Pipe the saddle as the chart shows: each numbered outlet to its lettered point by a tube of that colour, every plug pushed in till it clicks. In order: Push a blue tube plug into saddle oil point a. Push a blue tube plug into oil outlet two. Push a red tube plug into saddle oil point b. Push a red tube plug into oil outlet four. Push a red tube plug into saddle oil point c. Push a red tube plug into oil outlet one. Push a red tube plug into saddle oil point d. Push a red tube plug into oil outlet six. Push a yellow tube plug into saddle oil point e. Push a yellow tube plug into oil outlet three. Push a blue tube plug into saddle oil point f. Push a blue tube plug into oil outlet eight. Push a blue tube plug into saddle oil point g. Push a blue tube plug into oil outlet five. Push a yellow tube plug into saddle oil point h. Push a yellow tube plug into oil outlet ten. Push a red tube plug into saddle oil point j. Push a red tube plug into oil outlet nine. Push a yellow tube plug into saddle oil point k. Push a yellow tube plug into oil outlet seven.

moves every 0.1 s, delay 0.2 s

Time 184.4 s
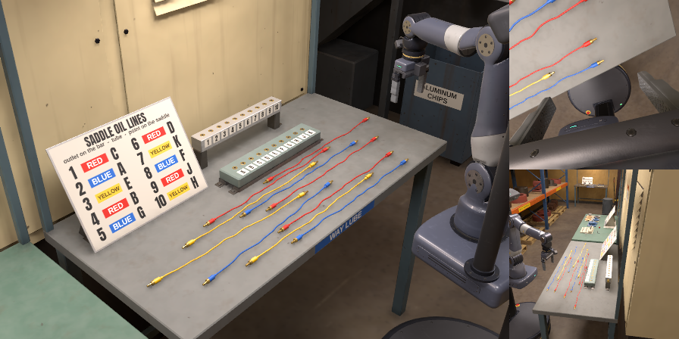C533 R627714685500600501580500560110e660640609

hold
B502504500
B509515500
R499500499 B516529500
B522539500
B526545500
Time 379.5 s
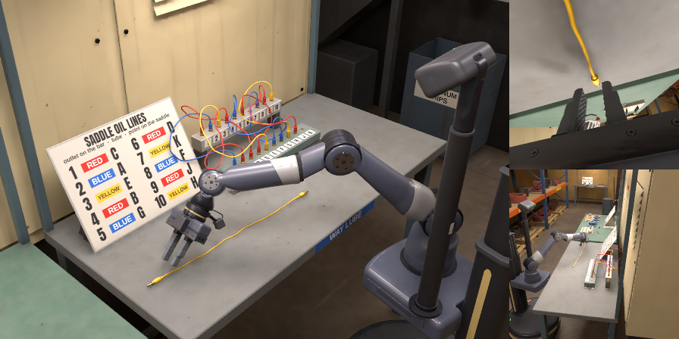C533 R449764541451571449573500431023e560704580

R494508493
R497506496
R499503499
R501502500
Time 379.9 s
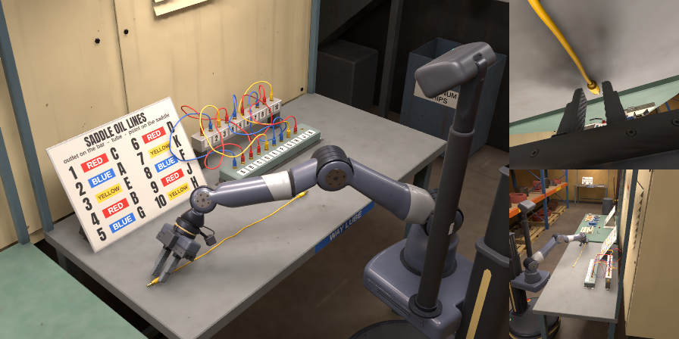C533 R443770534449571451569500428023e556712575

hold
hold
hold
R501501500500500500476
hold
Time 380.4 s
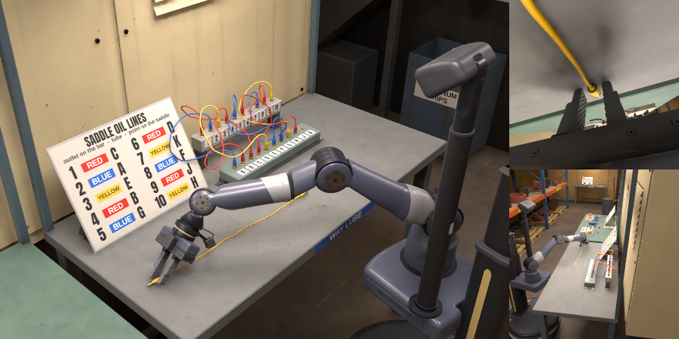C533 R443771534449571451569500428023e555713575

hold
hold
hold
hold
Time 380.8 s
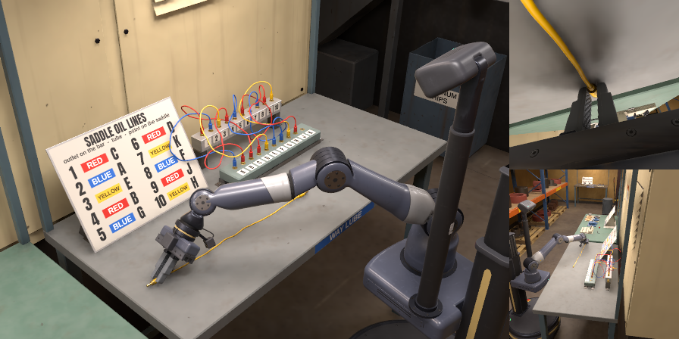C533 R443771534449570451569501428010e555713575

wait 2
R505494503
R511486508500499499500
R522475518502495498500
R533471528504490496500
R540472535507484494500
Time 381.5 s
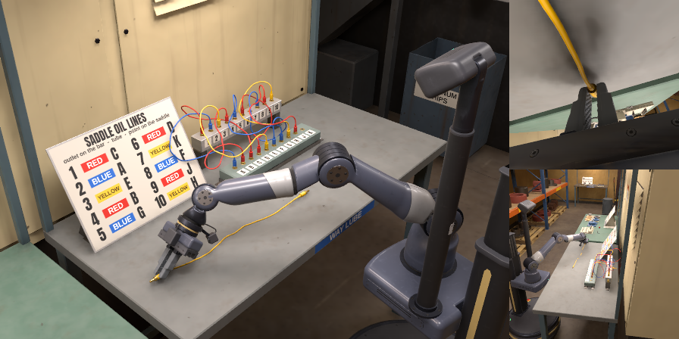C533 R446767536450571450570500429010e557710576

R542477539510479492500
R541482544511477492500
R538486548512477493500
R536488551513477494500
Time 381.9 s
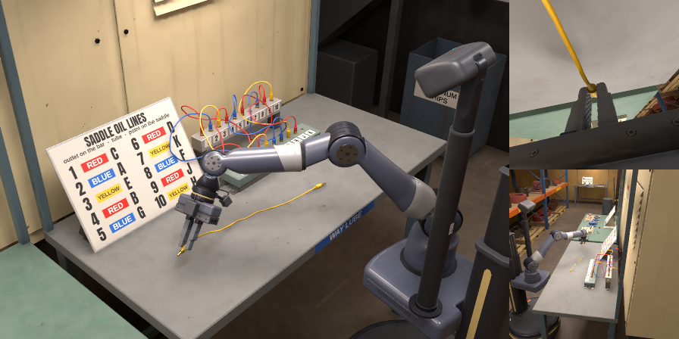C533 R462756552470581450586501449010e564699584

R536489551513478496500
R535490553513479497500
R535491554514479497500
R534491554514480498500
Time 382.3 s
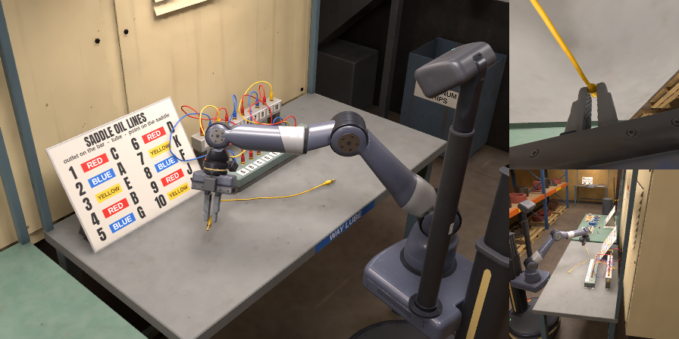C533 R478752574491591459598501480010e567696591

R534491554514480500500
R533492554514480501500
R533492554514481501500
R533492555514482502500
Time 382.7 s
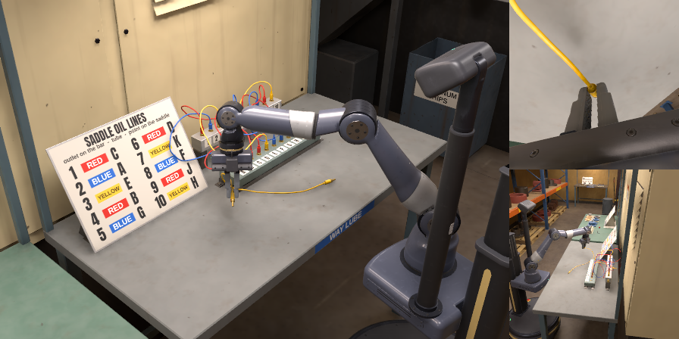C533 R492748598501597477600501510010e574690597

R532492555513483504500
R532492555513483504500
R532492555513483505500
R531493556513483506500
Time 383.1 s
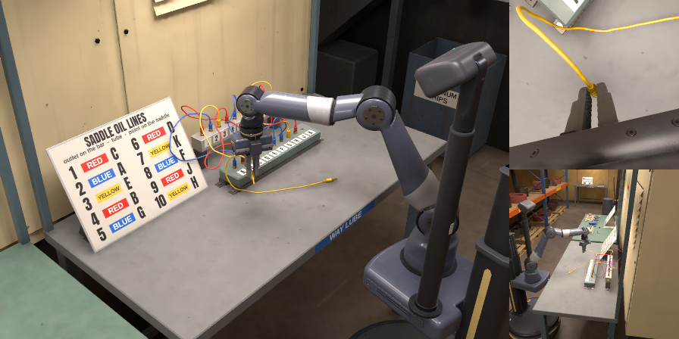C533 R505745622500600497593501536010e585682600

R531493556512484507500
R531493556512485508500
R531493556512485508500
R530494555511486509500
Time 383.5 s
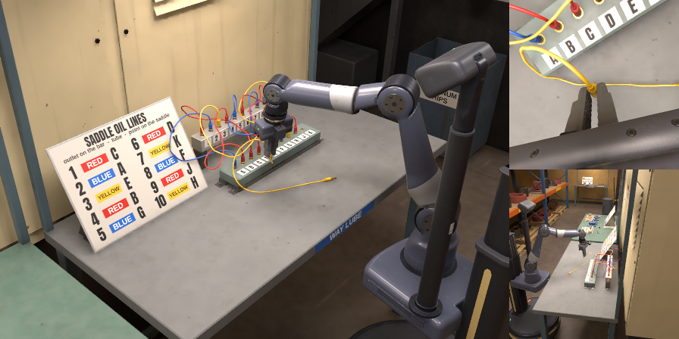C533 R518742646489598514581501558010e599674603

R529495555510487509500
R529496555509487510500
R528497556509487510500
R528498556509488510500
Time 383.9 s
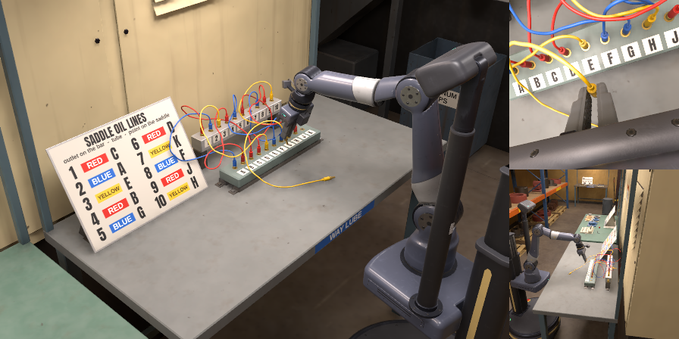C533 R531740671472593525567501574010e612670604

R526500556508488511500
R525504556508489511500
R522508555507489511500
R515513547506490511500
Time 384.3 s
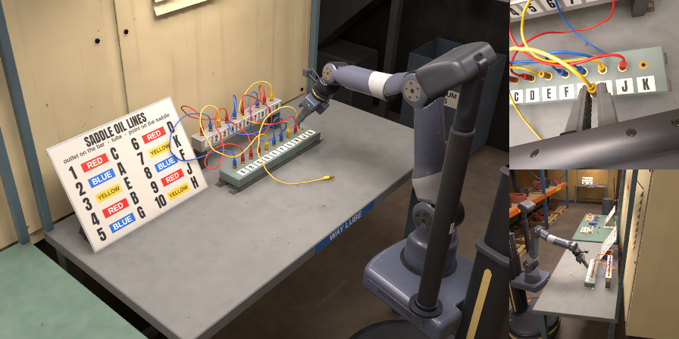C533 R543740696452583528552501586010e617671610

R508518536506492511500
R501517520504495507500
R497512508502497503500
R497506502
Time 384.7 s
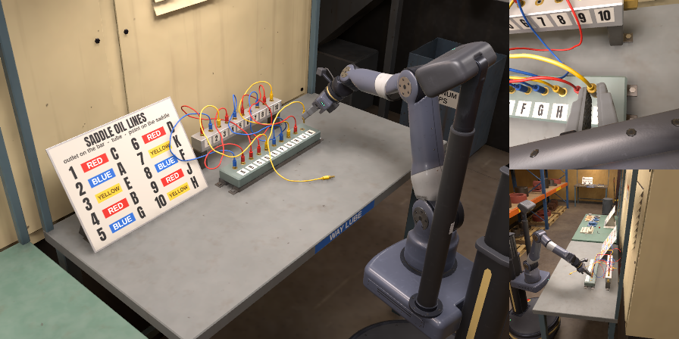C533 R548747714436572527540501592010e618675624

hold
hold
hold
hold
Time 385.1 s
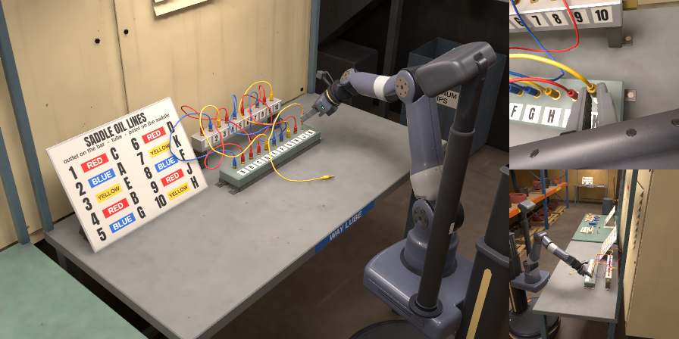C533 R547749716435571527538500593010e617677627

R500500498
hold
hold
hold
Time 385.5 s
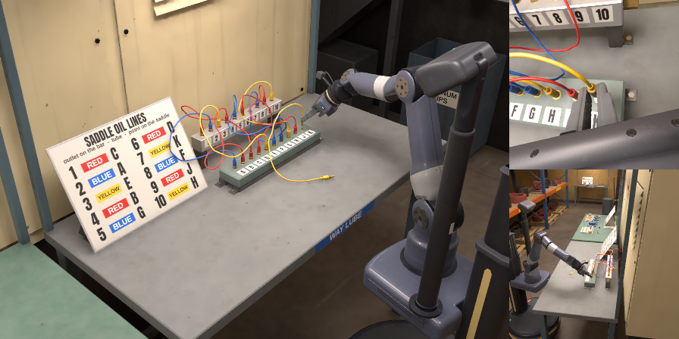C533 R547749715435571527538500593010e617677627

R501505499
R502511499
R502511499
R501509500
R500509500
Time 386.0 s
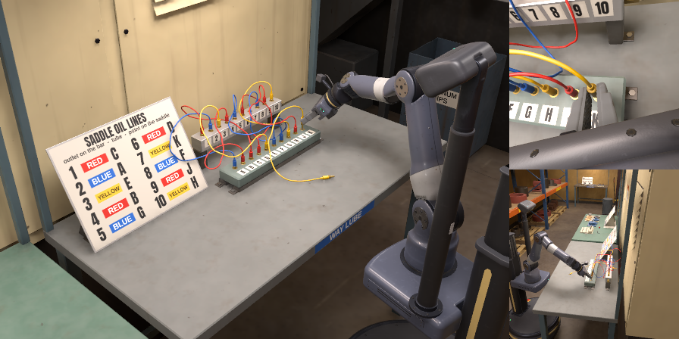C533 R547753715435571527538500593010e617677628

R501511499
R501515499499500498500
R500519499498500497500
R500523499498500496500
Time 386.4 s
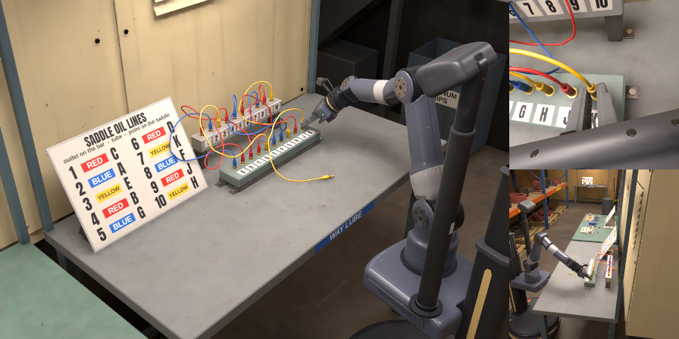C533 R547755715434570527538500593010e616678629

R500527499497500495500
R500524499
R500522499
R500513499497500496500
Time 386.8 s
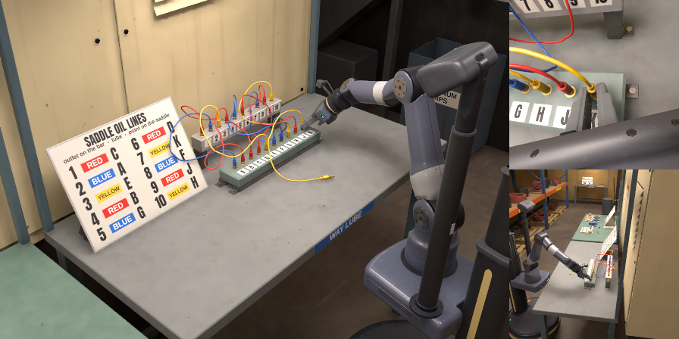C533 R547757715434570528538499592010e616679630

R501504499498500498500
R501499499499499499500
R501496499
R501496499499500500500
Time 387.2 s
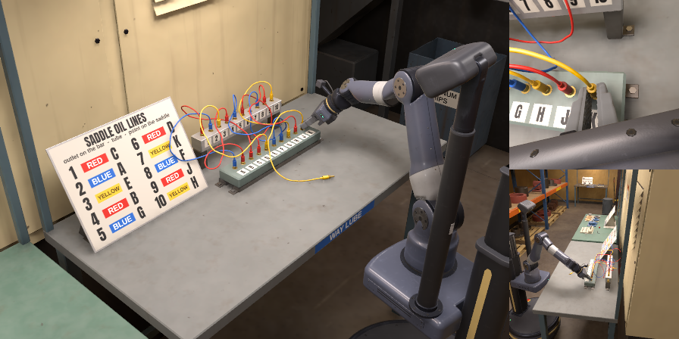C533 R547757715434570528538500592010e616678629

hold
hold
R501497499500500501510
R502497499500500501509
R506495497500500500500
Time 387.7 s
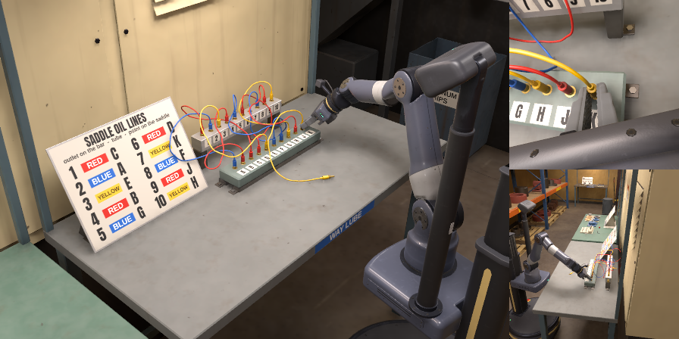C533 R547757715435571527538500592010e616678629

R511491494500500499500
R517483484499498496500
R521479473496496491500
R516483461493492483500
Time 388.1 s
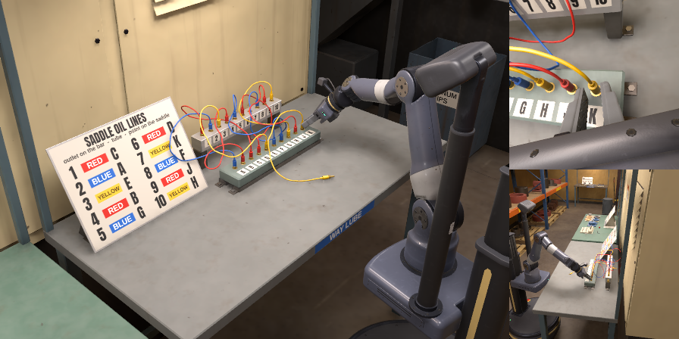C533 R549754714435571527538500592019e617677627

R509491453491489475505
R503497450492487470500
R499502450493487469500
R496505451494488468500
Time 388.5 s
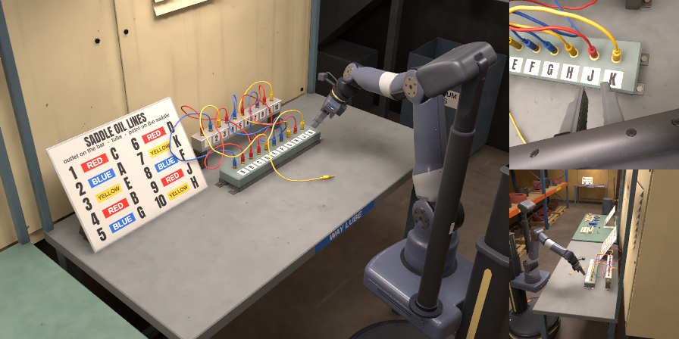C533 R556747699452586514528500596022e620672617

R494506452495487468500
R492509453497487468500
R492511453498488468500
R493514453500487468500
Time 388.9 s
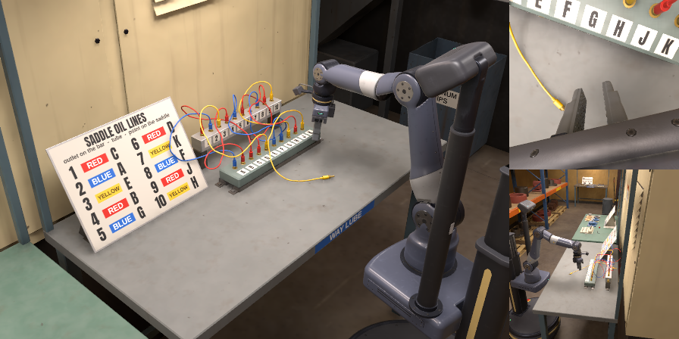C533 R554749677496600501509499600024e611673614

R495516458501487469500
R498520466502489471500
R501522478503491476500
R503518489502494485500
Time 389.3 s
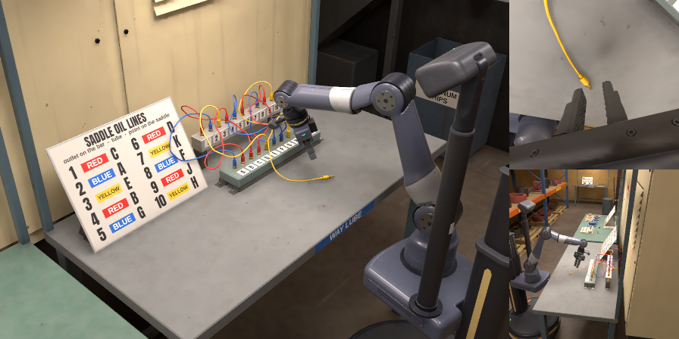C533 R551755657542591505489499599024e596678611

R504512497501497493500
R504506500
hold
hold
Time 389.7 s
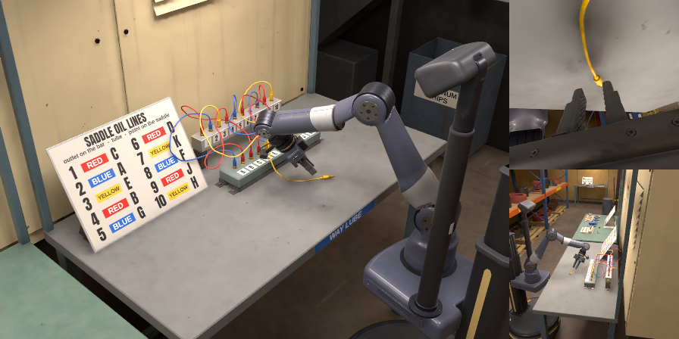C533 R552763651563577513480499598024e585684610

hold
hold
hold
R501499501
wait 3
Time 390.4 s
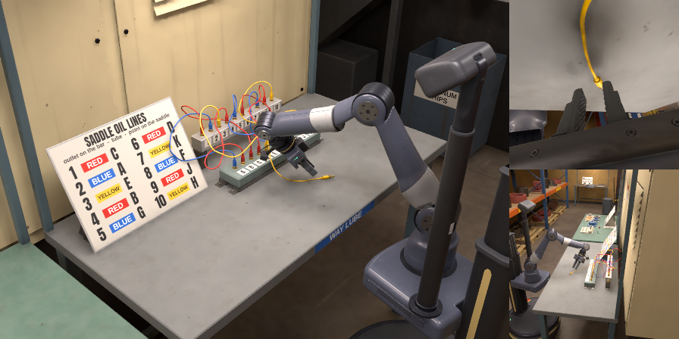C533 R552763652563577513480500598024e585684611

R515508504500496500500
R528515508499493500500
R527514507500495500500
R518511505500498500500
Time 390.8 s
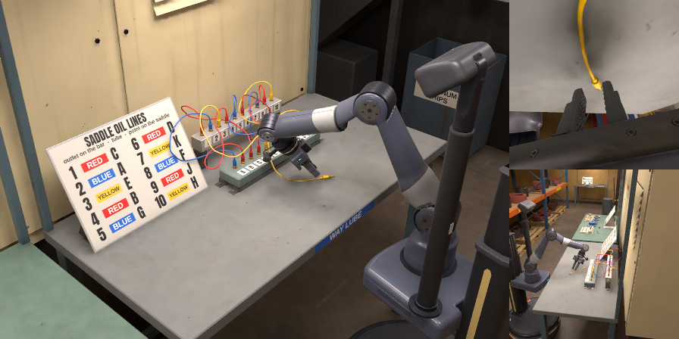C533 R556766653562577516476500597024e587683610

R510509502
R506507501
R503504501
R502502501
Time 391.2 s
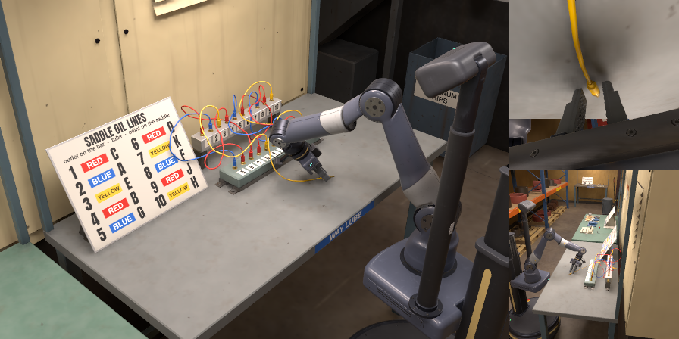C533 R563771655562577517473500596024e590681611

R501501500
R501501500500500500476
hold
hold
hold
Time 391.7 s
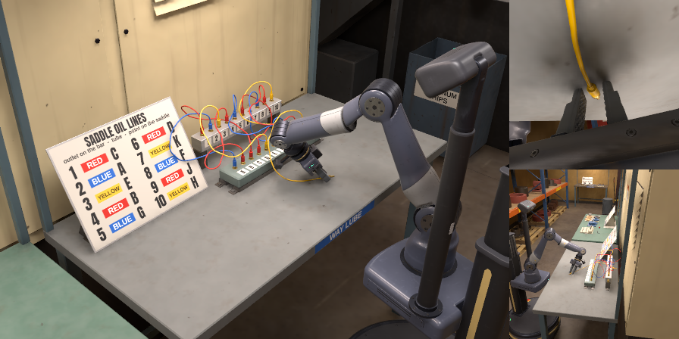C533 R563771655562577518473500596021e590681611

hold
hold
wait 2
R501493499
R501483499499499501500
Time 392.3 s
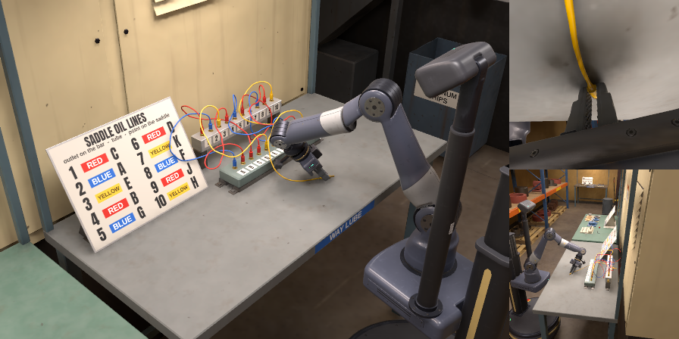C533 R563771655562577518473500596010e590681611

R501468501498496507500
R500455503496492514500
R499448505492488521500
R497448506489486525500
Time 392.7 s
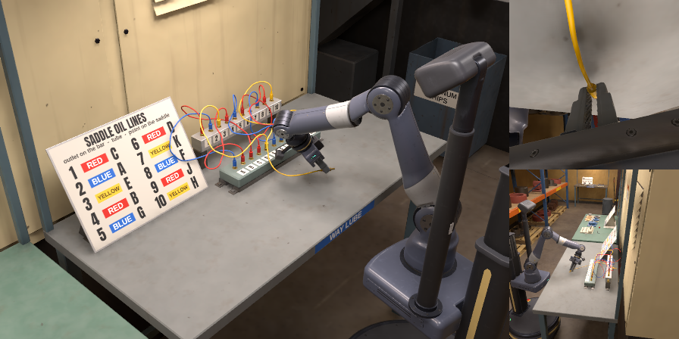C533 R563761655555581518469500595010e595678609

R494447509488487526500
R490449513487490525500
R483455521486493524500
R475464528487496522500
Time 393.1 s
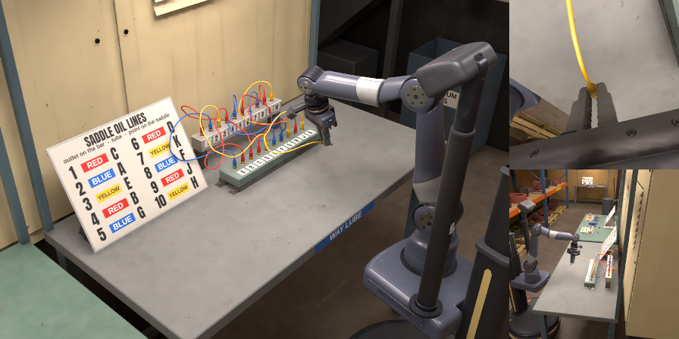C533 R560738659519598510451500587010e614669602

R468472534487499521500
R465479537488501520500
R464484538489504519500
R462487539490508518500
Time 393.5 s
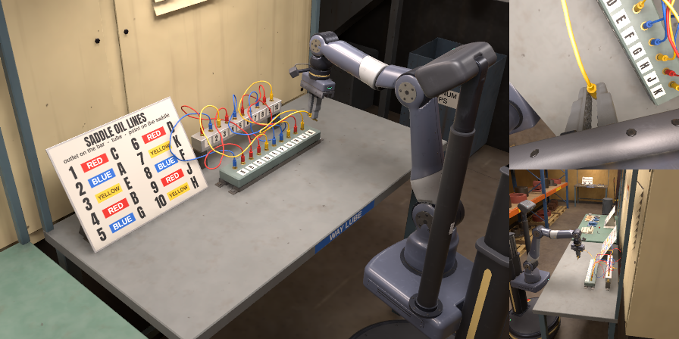C533 R549723671486599491446500584010e613672611

R462491539491511517500
R461493539492514516500
R460495539493517516500
R460497539494520515500
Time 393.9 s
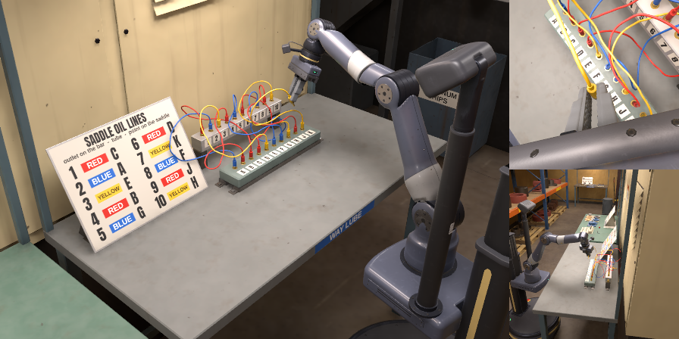C533 R532717688459589481457499590010e604682629

R460501540496523514500
R460507539498526513500
R462516536499529512500
R466525533500531510500
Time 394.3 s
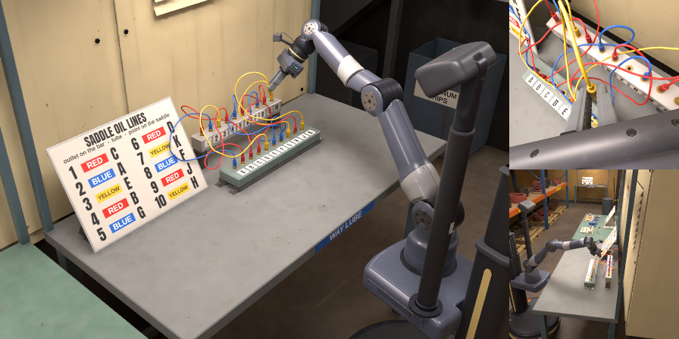C533 R515716706436577491486500599010e598694642

R476532524501533508500
R486535513502532506500
R494527503502522503500
R498519500501511501500
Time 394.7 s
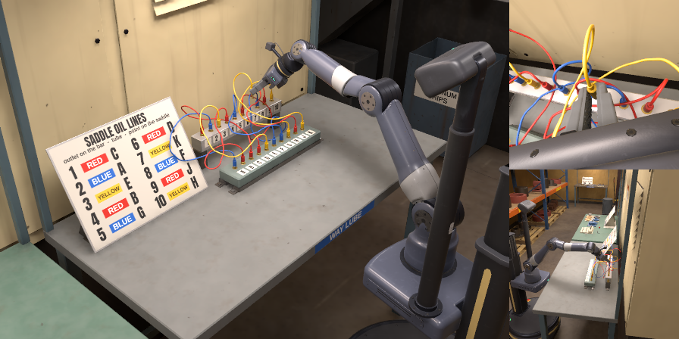C533 R502726718429566523531501595010e596693639

R500510499500504500500
hold
hold
hold
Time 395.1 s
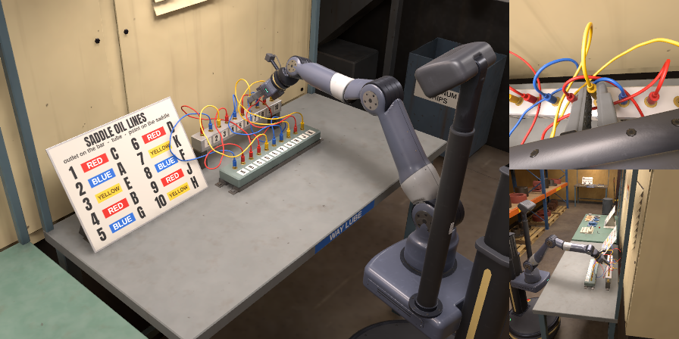C533 R501733719432564535545500589010e595689634

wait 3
R502500499
hold
R501499499
hold
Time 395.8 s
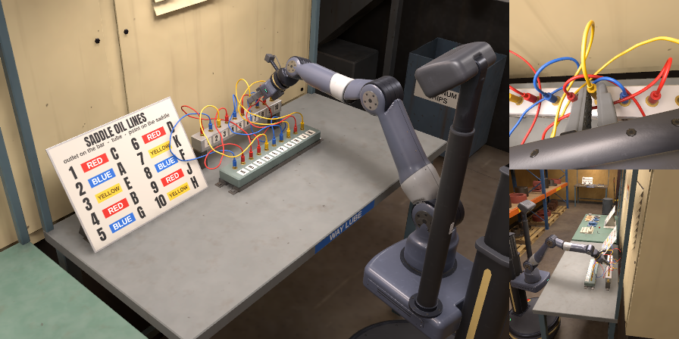C533 R501733719432565535545500589010e595689634

hold
R497500501
R494501502
R496504501
R499506500
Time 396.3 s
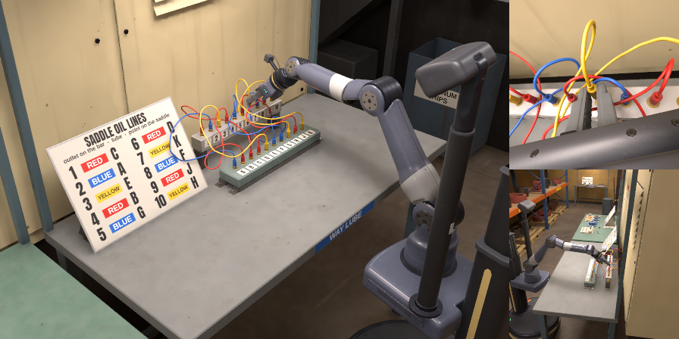C533 R500734719432565535545500589010e595689634

R502506499
R504503498
R506500497
R506499497
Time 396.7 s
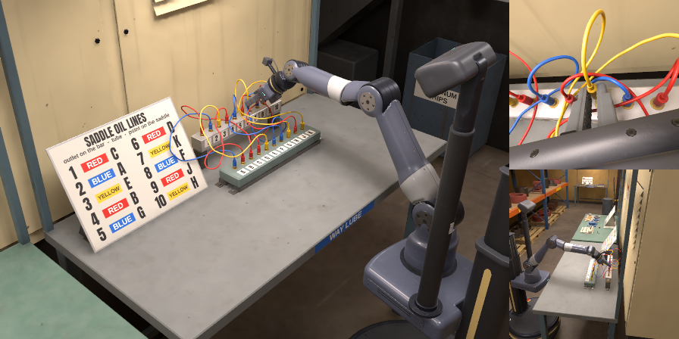C533 R499736719432565535545500589010e594690635

R504499498
R502500499
R501503499
R501506500
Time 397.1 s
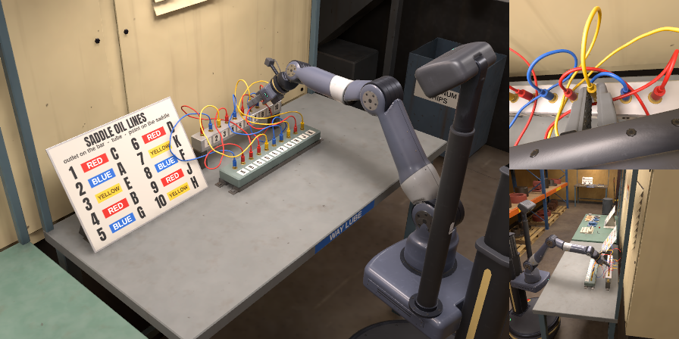C533 R501737718432565535545500589010e595689633

R501505499
hold
hold
R500501500503504507500
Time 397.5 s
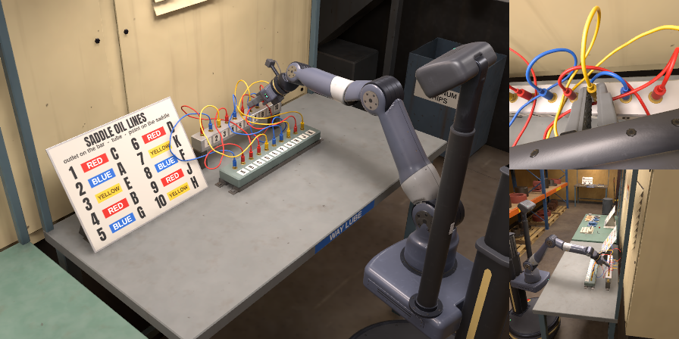C533 R501737718431564535545500589010e595689633

R499497501508508514500
R500494500509509515500
R499495501509509515500
R500500500508507512500
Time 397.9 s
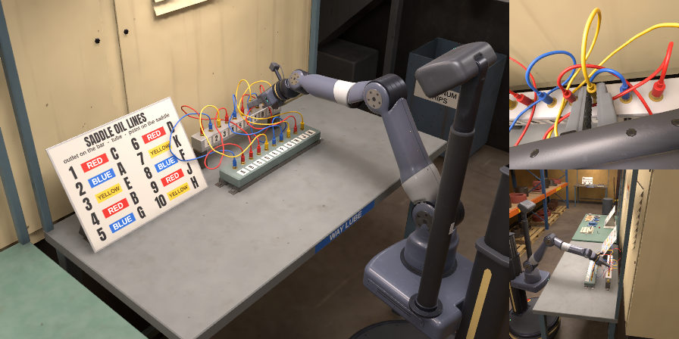C533 R500736718427551545552500585010e597686631

R502505499506505508500
R503507500504504504500
R503505500
hold
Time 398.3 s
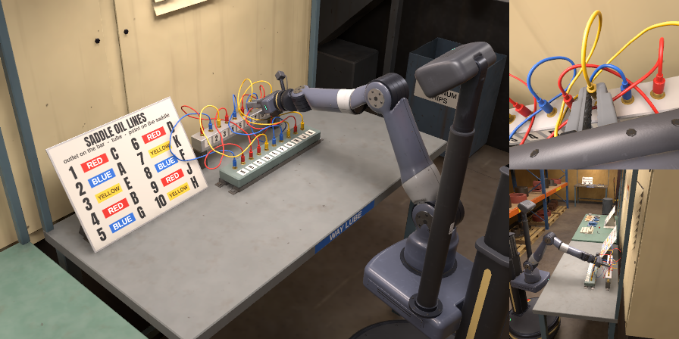C533 R500737718425534556560500580010e597684628

hold
R502502497497499497500
R503500495496499495500
R503497494496500495500
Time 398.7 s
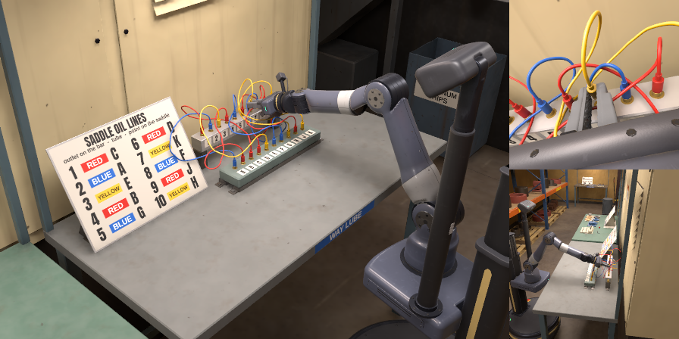C533 R500737718425533557560500580010e597684628

R502495495496500495500
R502493495496500495500
R503493495496500495500
R501494497493500492500
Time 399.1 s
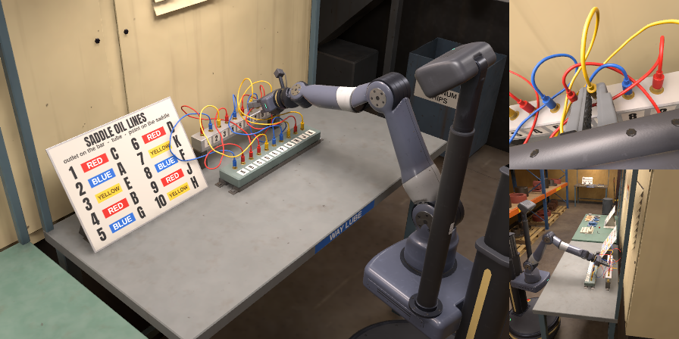C533 R501736716428543554560500580010e598683626

R498497500490500487500
R499500502491500488500
R500503502494500492500
R501503501497500496500
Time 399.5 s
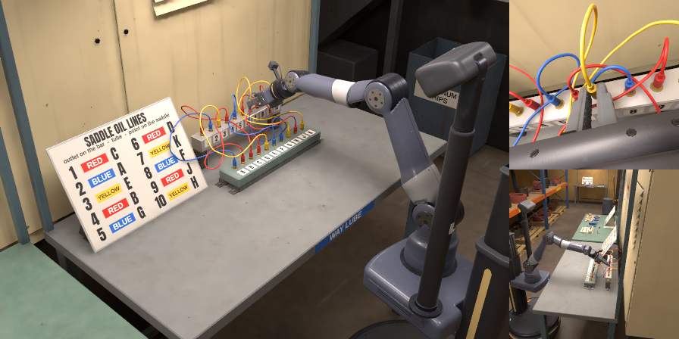C533 R501735716436559549560500580010e597684626

R501504500
R501505499
R501507499
R501505499
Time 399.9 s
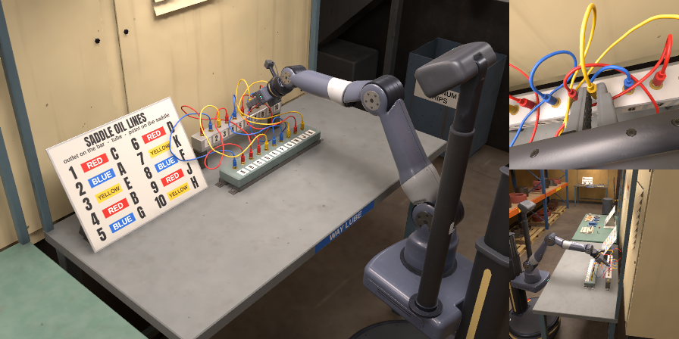C533 R501737716439564546560500580010e595686629

hold
hold
R501501501
R502497503
R502496504
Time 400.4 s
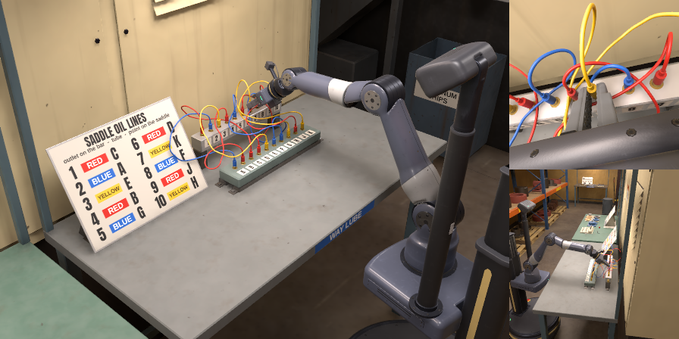C533 R501737716438563547560500580010e595686628

R502498504
R501503502
R501506500
hold
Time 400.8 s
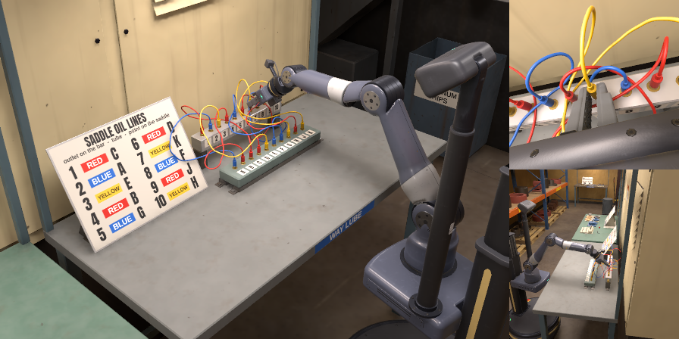C533 R501737718439564546560500580010e595687629

R501505499
hold
hold
R500502500
R500499501
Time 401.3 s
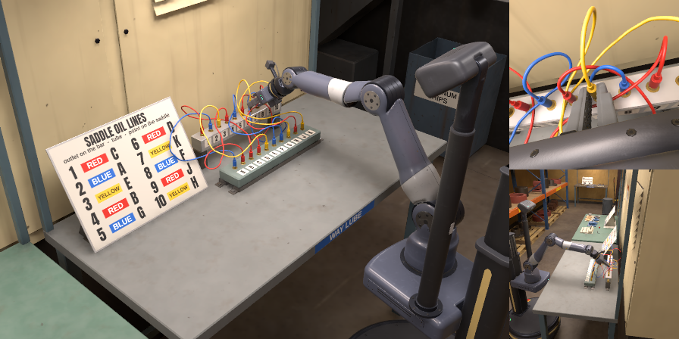C533 R501737718438563547560500580010e595687629

R499498501
R499498502
hold
R501500500
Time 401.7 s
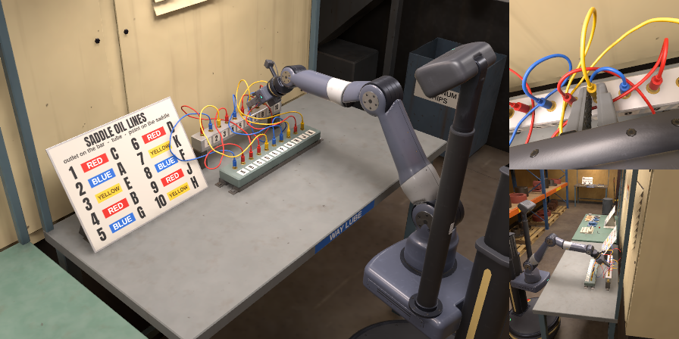C533 R501737718439564546560500580010e594687630

R501502499
R501504499
R501503499
hold
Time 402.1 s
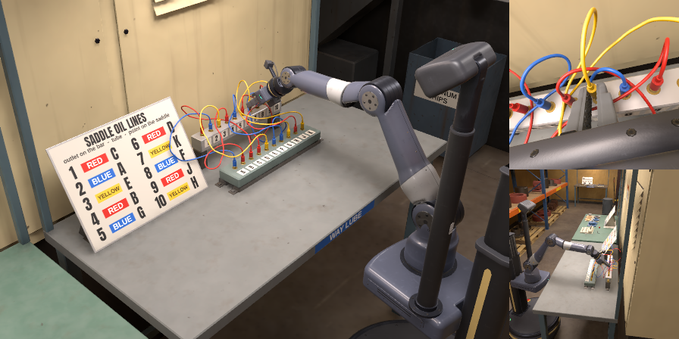C533 R500738719439564546560500580010e594688630

R501502500
hold
R501503500
R501506500
R501510500
R501515500499500498500
R500519500498500497500
